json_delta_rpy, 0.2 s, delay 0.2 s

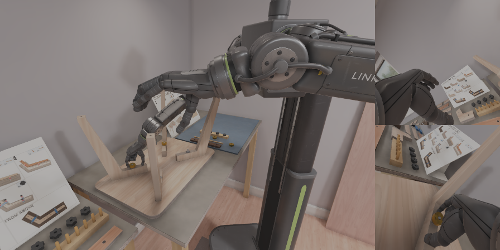R 588 -76 73, 0 0 -100, 99 16 -1, 33, tips 13 9 105, 12 73 106, 6 36 62, -8 34 55, -18 33 49. L 419 383 478, 50 -15 -85, -81 26 -52, 67, tips 12 1 105, 17 -79 106, 3 -79 105, -11 -79 102, -23 -80 90. Base. Camera 394 726 605, -6 -92 -39, -100 7 -1

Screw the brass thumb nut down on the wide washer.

{"right": {"position": {"x": -0.4, "y": -5.2, "z": -0.1}, "grip": 0.37, "index": {"index_x": 0.0, "index_y": -1.1, "index_z": -0.2}}}
